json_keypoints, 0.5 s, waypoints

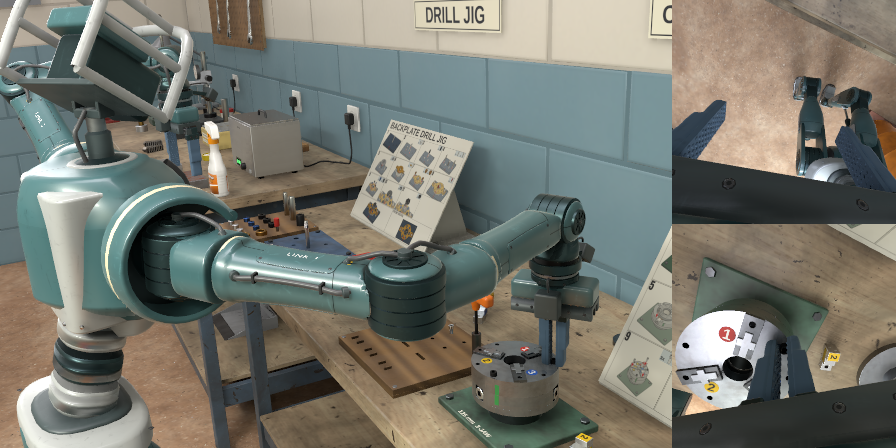R 503 -447 107, 1 0 -100, 44 -90 1, 9. L 269 318 312, 0 0 -100, 0 -100 0, 110. Base. Camera -233 -1080 628, 50 81 -31, 84 -54 -7
{"right": {"points": [501.3, -446.9, 227.2, 496.5, -434.2, 107.1, 509.2, -459.8, 107.3]}, "left": {"points": [269.2, 317.7, 431.7, 269.4, 252.6, 311.7, 269.2, 382.6, 311.6]}, "base": [0.0, 0.0, 0.000]}

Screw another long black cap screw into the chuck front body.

{"right": {"points": [501.3, -444.8, 227.2, 493.4, -425.3, 107.0, 512.6, -464.3, 107.3]}, "left": {"points": [269.1, 318.1, 431.6, 269.4, 253.0, 311.7, 269.1, 383.0, 311.5]}, "base": [-0.1, 0.0, 0.000]}
